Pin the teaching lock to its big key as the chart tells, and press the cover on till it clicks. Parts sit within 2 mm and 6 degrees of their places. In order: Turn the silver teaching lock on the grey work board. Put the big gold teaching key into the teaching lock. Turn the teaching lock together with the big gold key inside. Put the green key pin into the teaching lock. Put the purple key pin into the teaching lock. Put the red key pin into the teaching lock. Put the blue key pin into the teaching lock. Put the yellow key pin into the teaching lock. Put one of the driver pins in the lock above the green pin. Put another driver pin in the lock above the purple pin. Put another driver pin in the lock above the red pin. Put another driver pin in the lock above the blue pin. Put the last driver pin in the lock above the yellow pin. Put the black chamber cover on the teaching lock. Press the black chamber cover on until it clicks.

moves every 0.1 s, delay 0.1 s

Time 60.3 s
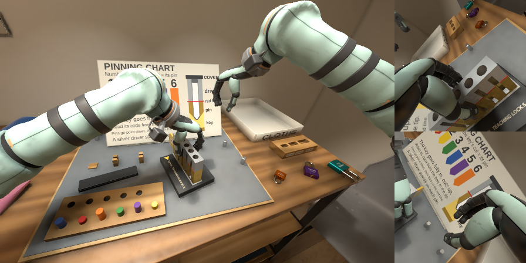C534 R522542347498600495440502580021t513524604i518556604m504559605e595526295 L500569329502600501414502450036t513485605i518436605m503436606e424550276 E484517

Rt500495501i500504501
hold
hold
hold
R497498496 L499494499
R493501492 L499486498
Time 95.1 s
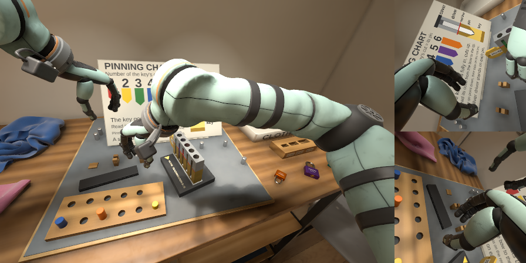C534 R470563308496600500414497551032t513517604i518562605m503561605e562531306 L451543328494600505453502412036t513485605i518436605m503436606e397532257 E484517

R467510475500498499500t501514497i500489498m500495499
R467510475500497499500t500503500i500498500m500499500
R468510475500497500500t499497500i500502500
R469510476500497500500i500505501m500502501
R471509477500498500500
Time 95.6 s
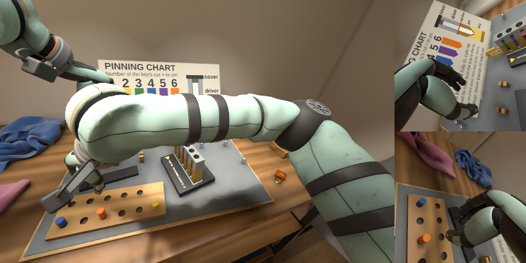C534 R451570295499600499412499547024t513521604i518558605m503559605e542531304 L451543328495600505453502412036t513485605i518436605m503436606e397532257 E484517

R476509481501498500500
R481509484
R488509489500499500500
R495509495
R500505498
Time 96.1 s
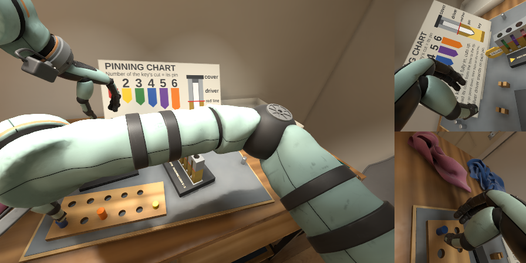C534 R440576287500600500410500544028t512519604i518560605m503560605e531534302 L451543328495600505453502412036t513485605i518436605m503436606e397532258 E484517

hold
hold
hold
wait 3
R502498500
hold
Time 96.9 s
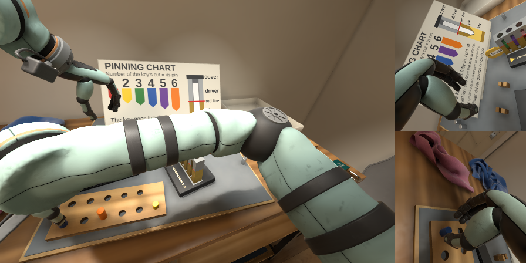C534 R440577287500600500410500545028t512519604i518560605m503560605e531534302 L451543328495600505453502412036t513485605i518436605m503436606e397532257 E484517

hold
hold
R502504499
R502510499
R502511499
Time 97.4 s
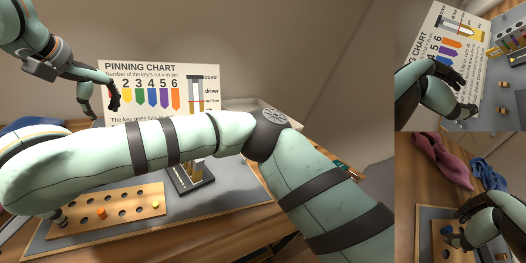C534 R440580287500600500410500545028t512519604i518560605m503560605e531536302 L451543328495600505453502412036t513485605i518436605m503436606e397532257 E484517

R502510500
R501506499
R501501499
hold
hold
Rt501505501i500494500m500494500
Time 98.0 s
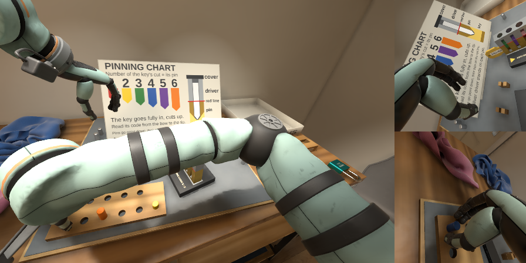C534 R440583287500600500410500544028t512519604i518560605m503560605e531538303 L451543328495600505453502412036t513485605i518436605m503436606e397532257 E484517

Rt501509501i500490500m500489500
Ri500491500m500490500
hold
hold
R501498499t500502500
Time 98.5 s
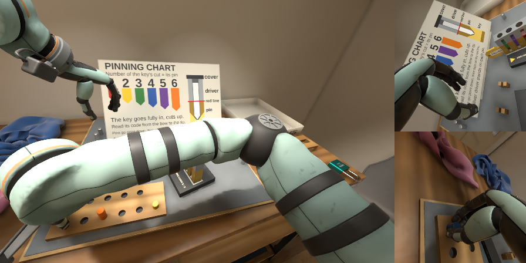C534 R440583287500600500410500545010t513527605i518550606m503549606e531538303 L451543328495600505453502412036t513485605i518436605m503436606e397532257 E484517

Rt500503498i500498499m500498499
Rt500505498i500497499
Rt500505497i500497499m501497498
Ri499497499m501496498
Rt499505498i499496499
